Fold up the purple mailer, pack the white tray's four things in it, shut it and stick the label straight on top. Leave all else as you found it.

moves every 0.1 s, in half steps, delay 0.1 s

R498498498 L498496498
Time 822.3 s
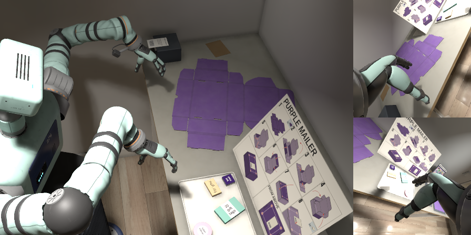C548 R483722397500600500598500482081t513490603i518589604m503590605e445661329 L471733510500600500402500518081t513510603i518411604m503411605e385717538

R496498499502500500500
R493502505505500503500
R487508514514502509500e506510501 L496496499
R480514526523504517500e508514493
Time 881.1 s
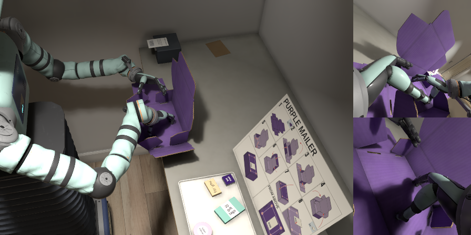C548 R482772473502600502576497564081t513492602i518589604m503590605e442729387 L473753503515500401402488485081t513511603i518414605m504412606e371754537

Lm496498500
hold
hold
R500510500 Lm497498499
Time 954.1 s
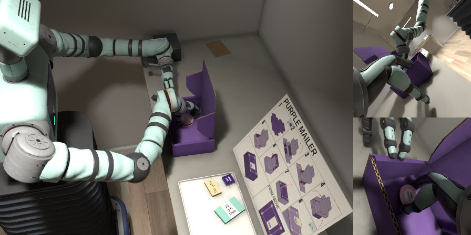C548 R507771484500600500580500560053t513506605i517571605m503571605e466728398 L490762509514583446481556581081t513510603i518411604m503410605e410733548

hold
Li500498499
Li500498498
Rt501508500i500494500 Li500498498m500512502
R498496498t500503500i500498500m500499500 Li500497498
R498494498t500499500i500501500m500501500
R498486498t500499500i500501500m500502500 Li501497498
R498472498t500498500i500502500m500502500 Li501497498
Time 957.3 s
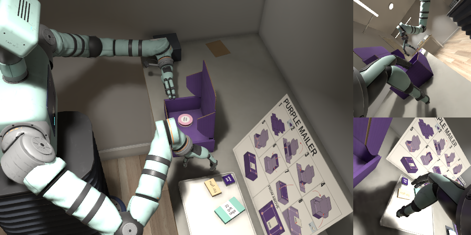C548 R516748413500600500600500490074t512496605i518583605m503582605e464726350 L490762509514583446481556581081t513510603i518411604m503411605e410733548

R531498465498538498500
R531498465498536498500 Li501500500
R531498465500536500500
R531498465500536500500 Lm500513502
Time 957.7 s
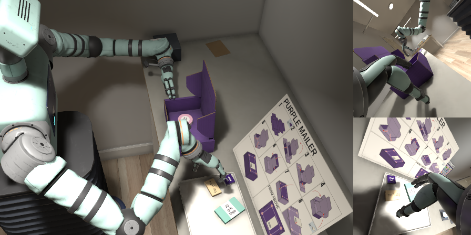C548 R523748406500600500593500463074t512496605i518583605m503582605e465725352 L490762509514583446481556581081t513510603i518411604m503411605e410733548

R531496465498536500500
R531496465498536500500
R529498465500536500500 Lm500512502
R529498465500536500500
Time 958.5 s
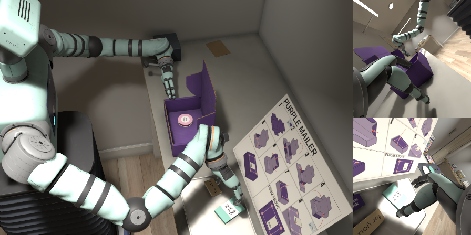C548 R537750390500600500561500420074t512496605i518583605m503582605e470723359 L490762509514583446481556581081t513510603i518411604m504410605e410733548

R509530485 Li500500499
Li500500499
Li500499499m499512501
Li500499499
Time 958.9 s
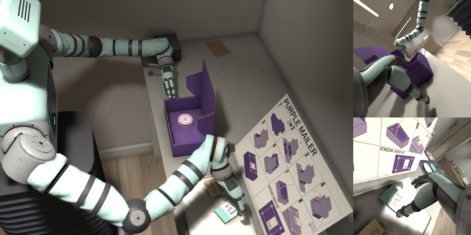C548 R540757386500600500559500419074t512496605i518583605m503582605e469723358 L490762509514583446481556581081t513510603i518411604m504411605e410733548

R498498500500502500500 Li500498499
hold
R502514500 Li500498498
R504544499500498500500 Li500498498
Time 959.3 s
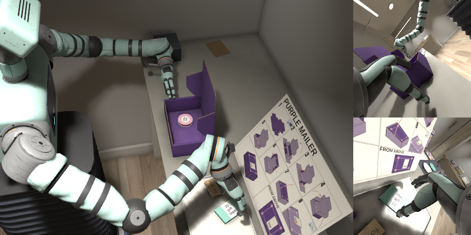C548 R540757386500600500558500418074t512496605i518583605m503582605e469723358 L490762509514583446481556581081t513510603i518411604m503411605e410733548

R505558497 Li500498498
R502550498 Li501497498m500512502
R498536500
R498524500 Li501497498
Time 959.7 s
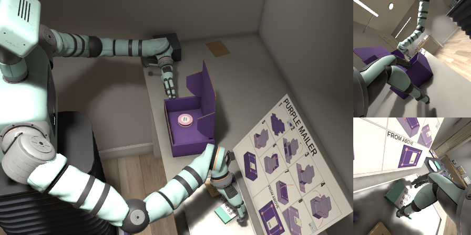C548 R541769386500600500559500419074t512496605i518583605m503582605e468725359 L490762509514583446481556581081t513510603i518410604m503410605e410733548

R498512500
Li500497498
hold
R500498500m500500501
hold
Rt500505499i500494500m500494500
Rt500510500i500488500m500488500 Li501497498
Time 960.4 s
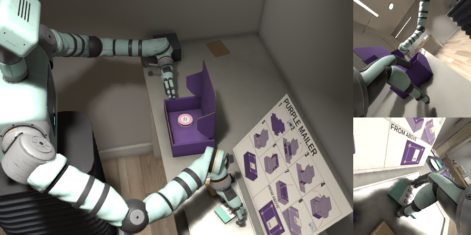C548 R541771386500600500559500419074t512496605i518583605m503583605e467726359 L490762509514583446481556581081t513510603i518409604m503410605e410733548

Rt500511500i500487500m500488500
Rt500502500i500498500m500499500 Lm500513502
Rt500506500i500497500m500499500 Li500497498
Rt500510500i500495500m500498500 Li500497498
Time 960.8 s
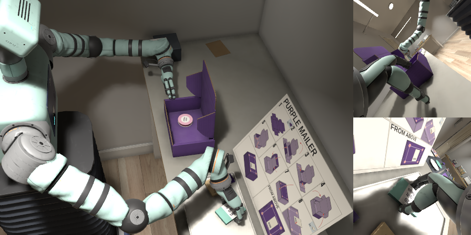C548 R541771386500600500559500419056t513505605i518572605m503573605e467726359 L490762509514583446481556581081t513510603i518409603m503410605e410733548

Rt501512500i500492500m500496500 Li500497498
Ri500492500m500495500
Rt501510499i500491500m500495500
hold
Lm500514502
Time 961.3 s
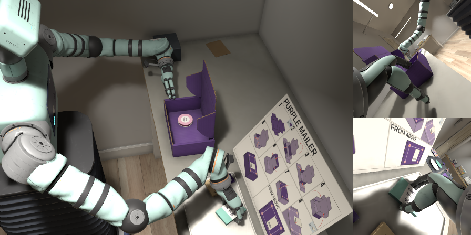C548 R541771386500600500559500419051t513508605i518571605m503572605e468726359 L490762509514583446481556581081t513510603i518409603m503410605e410733548

R498488500
R498468500
R497438504e509482494
R492410511e513478498
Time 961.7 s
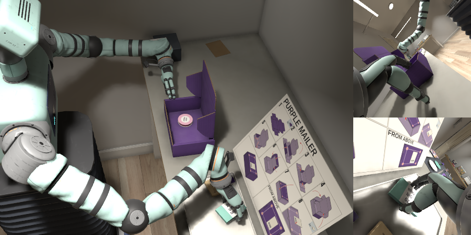C548 R541764386500600500559500419051t513508605i518570606m503571605e468724358 L490762509514583446481556581081t513510603i518409603m503410605e410733548

R482408521500492500500e508484500
R472426531498478500500
R467452536498470500500
R464478538500466502500
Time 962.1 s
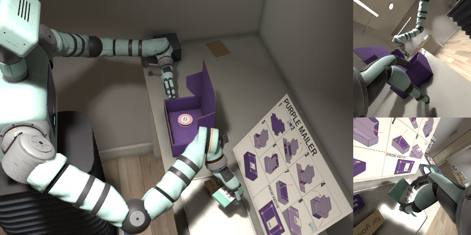C548 R535749393501600500569499428051t513508605i518570606m503571605e469723357 L490762509514583446481556581081t513510603i518409603m503410605e410732548

R464494538500462502500
R464500538500462502500
R466500538502462500500
R467498536502462500500
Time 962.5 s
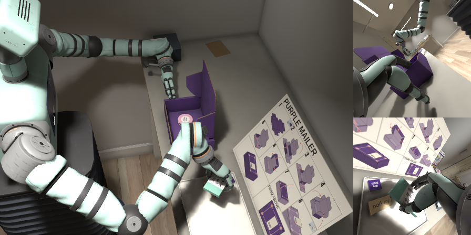C548 R528748401500600500587499451051t513508605i518570606m503571605e466725353 L490762509514583446481556581081t513510603i518409603m503410605e410732548

R465498536500464500500
R464498538500464502500
R464498538502462502500
R467498536502462500500
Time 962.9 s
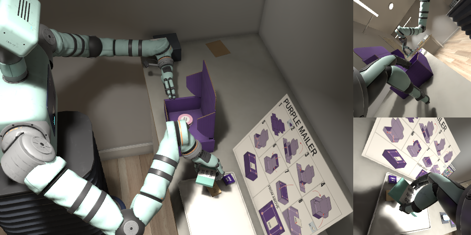C548 R520748409500600500597500477051t513508605i518570606m503571605e464726351 L490762509514583446481556581081t513510603i518409603m503410605e410732548

R467498536500462500500 Lm500515501
R465498536500462500500
R465498536502462500500
R464498538502464502500
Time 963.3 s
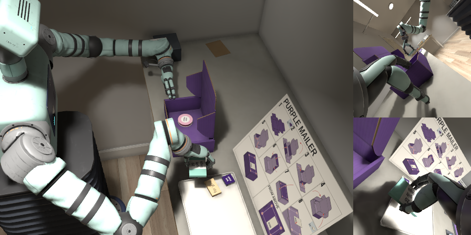C548 R512748417501600500600499506051t513508605i518570606m503571605e463727349 L490762509514583446481556581081t513510603i518409603m503410605e410732548

R464498538500464502500
R466498538500462500500 Li500501500m501514502
R466498538502462500500
R465498536502462500500 Li500501501
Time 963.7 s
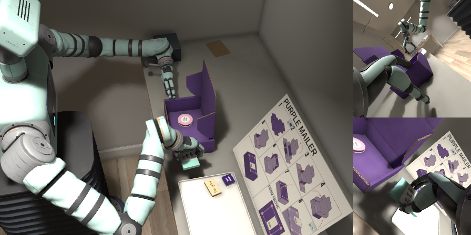C548 R506749425500600499595500531051t513508605i518570606m503571605e463727350 L490762509514583446481556581081t513510603i518410604m504410605e410732548

R466498540500464500500
R468498551500464500500 Lm500514502
R479498567500476500500
R499500589502498500500 Li500502501
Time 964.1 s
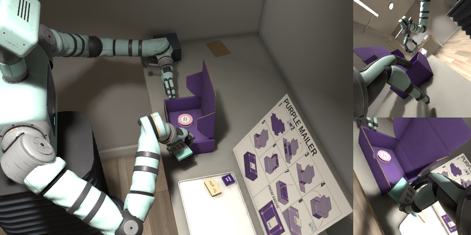C548 R499749435501600500583500555051t513508605i518570606m503571605e464728352 L490762509514583446481556581081t513510603i518410604m504411605e410732548

R517506601502514500500
R530516599500522500500
R538536581500528500500
R545560553500530500500 Li500503501
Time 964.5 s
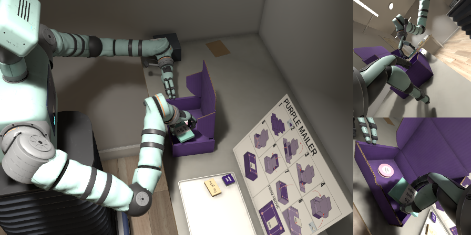C548 R503752456500600499589501546051t513508605i518570606m503571605e468729372 L490762509514583446481556581081t513510603i518410604m504410605e410732548

R537574528502524498500
R521572508502512498500
R506556499
R501536496500502498500 Li500503501
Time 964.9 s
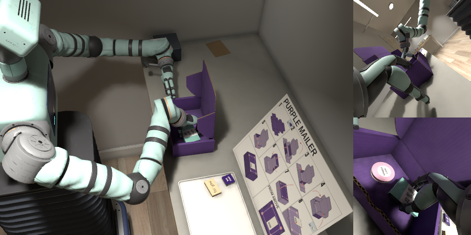C548 R509769462499600500594501534051t513508605i518570606m503571605e466732383 L490762509514583446481556581081t513510603i518410604m504410605e410732548

R500518498
R500506498 Li500503501
hold
Li500504501
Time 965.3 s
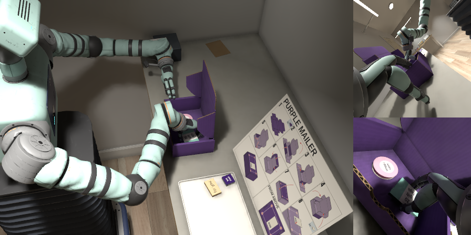C548 R509771462500600500594500533051t513508605i518570606m503571605e465733383 L490762509514583446481556581081t513510603i518410604m504410605e410732548

hold
Rt501506500i499496500m500499500
Rt501500500i500499500m500499500
R498490500t500499500i500501500m500501500
R498480500t500498500i500502500m500502500e508490500
R496458497t499498500i500503500m500503500
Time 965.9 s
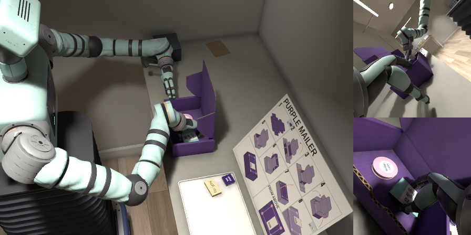C548 R509770462500600500594500533053t513506605i518571606m503572605e466732383 L490762509514583446481556581081t513510603i518411604m504410605e410732548

R493428497t500498500i500503500m500503500
R480416488500490500500t500494500i500506500m500506500
R461422472500476500500t500495500 Li499505501
R453440446500470500500 Li499506501
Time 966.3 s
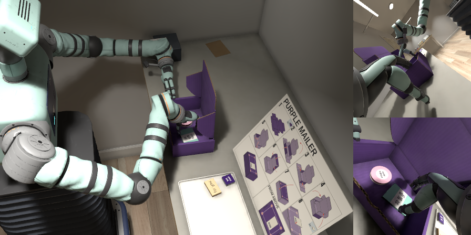C548 R507757461500600500593500536059t513503605i518575606m503575606e468730381 L490762509514583446481556580081t513510603i518411604m504410605e410732548

R461466417500472502500 Li499507502
R474484399500476502500 Li500508502
R488494392500482502500 Li500510503
R513496399 Lm500514502
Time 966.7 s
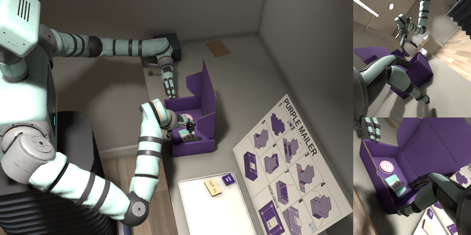C548 R499749444501600500584499554066t513500605i518578606m503579605e466730363 L490762509514583446481556580081t513510603i517413604m503411605e410732548

R546498409500504502500 Li500510502
R568498419498514502500 Li500510502
R577498425498518500500 Li500510502m500512501
R577502429500518500500
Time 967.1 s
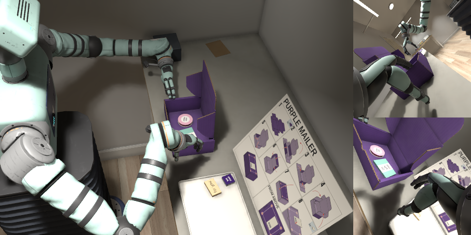C548 R508748424500600500585500553066t513500605i518578606m503579605e462726346 L490762508514583446481556580081t513510603i517416605m503412606e410732548

R572510432500516500500 Li500509502m500511501
R558524442498512500500
R538542460
R519540477500502498500 Lm500510501
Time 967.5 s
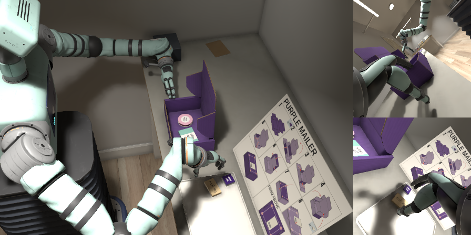C548 R524752409499600500590501543067t513500605i518578606m503579605e460725341 L490762509514583445481556580081t513510603i517417606m503412606e410732548

R505520493
R500502500
Li501509501m500509500
hold
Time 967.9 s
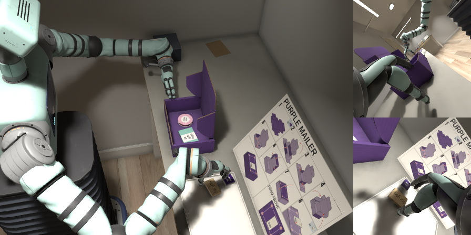C548 R526757407500600500591500542067t513500605i518578606m503579605e459726341 L490762509514583445481556580081t513510603i517417606m503412606e410732548

hold
Lm500508501
R500498502 Li501510502
R499498504
Lm500507501
hold
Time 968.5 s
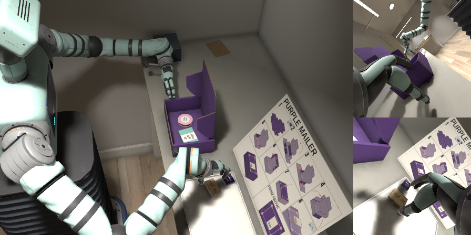C548 R526757407500600500591500542067t513500605i518578606m503579605e459726341 L490762509514583445481556580081t513510603i518416605m504412605e410732548

Lm500507501
Rt500502500i500499500m500497500 Lm500506501
Rt500505500i500497500m500495500
Li500510502
Rt500504500i500497500m500497500 Lm500506501
Rt500501500i500501500m500499500
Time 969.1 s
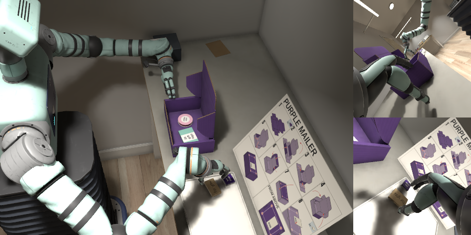C548 R526757407500600500591500542058t513504605i518575606m503574605e459726341 L490762509514583445481556580081t513510603i518416606m504411605e410732548

Rt500505500i500498500m500498500 Lm500505501
Rt500501500i500499500m500499500
Rt500502500i500499500
R498502500t500499500i500498500
R501528496
R502556492500502500500
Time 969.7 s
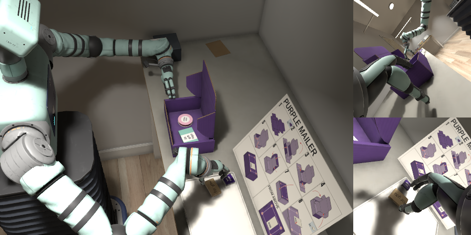C548 R526758407500600500591500542055t513506605i518574606m503573605e459726341 L490762509514583446481556580081t513510603i518416606m504411605e410732548

R501556494 Lm500505501
R500544498
R498530500
R498518502 Lm500504501
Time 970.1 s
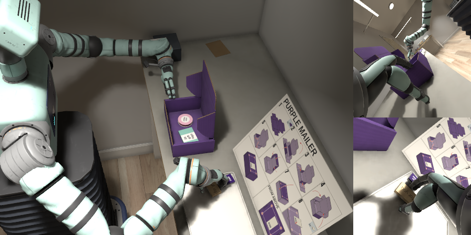C548 R526770406500600500591500542055t513506605i518573606m503573605e455731342 L490762509514583446481556580081t513510603i518416606m504411605e410732548

R500508500
hold
hold
Rt500502500i500499500m500497500
Rt500508500i500493500m500492500
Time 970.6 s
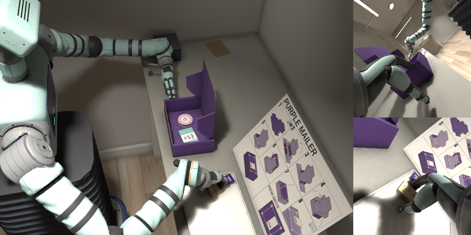C548 R526771406500600500591500542054t513506605i518573606m503573605e455732342 L490762509514583446481556580081t513510603i517415605m504411605e410732548

Rt500511500i500489500m500488500
Rt500511500i500489500m500489500
Rt500502500i500499500m500499500
Rt500506499i500496499m500498499
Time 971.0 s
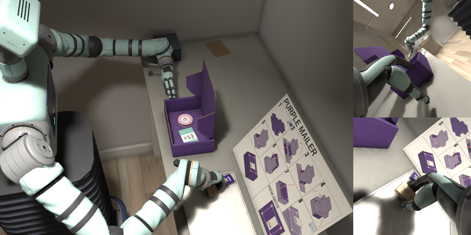C548 R526771406500600500591500542034t513516605i518563606m503562605e455732342 L490762509514583446481556580081t513510603i517415605m504411605e410732548

Rt500510498i500494499m500497499 Lm499504501
Rt500511498i500492499m500495499
hold
Rt501510498i500493498m500495499 Li501511502
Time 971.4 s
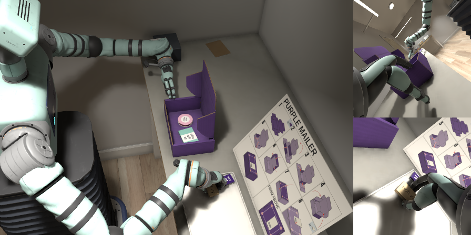C548 R526771406500600500591500542031t513518604i518562605m503561605e455732342 L490762509514583446481556580081t513510603i517415605m503410605e410732548

hold
Ri499493499 Lm500504501
hold
R498496500
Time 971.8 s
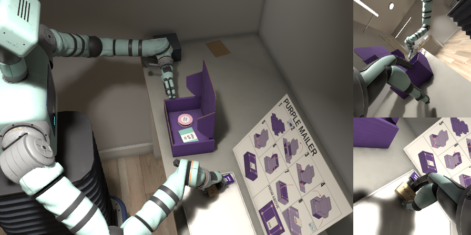C548 R526771406500600500591500542031t513518604i518561605m503561605e455732342 L490762509514583446481556580081t513510603i518415605m503410605e410732548

R498478500
R498456502
R495432507 Lm500504500
R489414516
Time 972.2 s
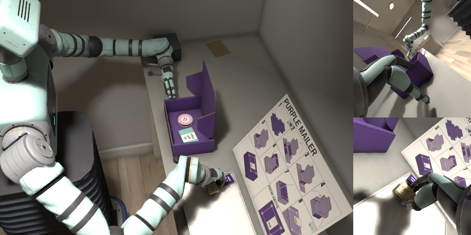C548 R526763407500600500591500541031t513518604i517561605m503561605e457729341 L490762509514583446481556580081t513510603i518415605m503410605e410732548

R472416529500496500500
R455430544500492500500
R440458558500486500500
R430486566500484502500 Lm500503501
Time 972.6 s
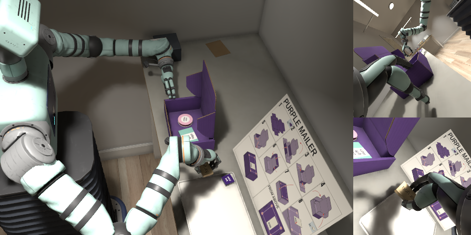C548 R517749416501600500588499547031t513518604i517561605m503561605e461724342 L490762509514583446480556580081t513510603i518415605m503411605e410732548

R426496569500482502500
R428498570500484500500
R437500575500488500500
R451500584500492502500
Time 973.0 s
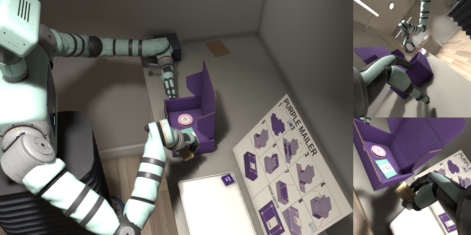C548 R501749432501600500583499556031t513518604i517561605m503561605e463727350 L490762509514583446480556580081t513510603i518415605m503410605e410732548

R478500592500502502500
R506502597500512500500
R523510594502518500500
R533522584502522500500
